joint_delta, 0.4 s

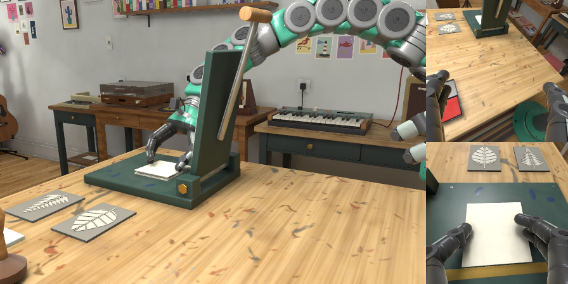R joints 2 18 8 15 44 16 -7, 871 -177 47, 49 54 -69, 79 -60 9, 65, tips 0 -44 145, 12 32 146, -12 44 147. L joints 12 5 27 21 2 27 0, 556 308 230, 29 -75 -59, -89 -44 12, 126, tips 0 75 145, 12 -74 147, -12 -74 147. Camera 837 637 308, -10 -96 -26, -99 10 -1

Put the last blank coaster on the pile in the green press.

R500500500500500499499513t500495500i500517501m500504500
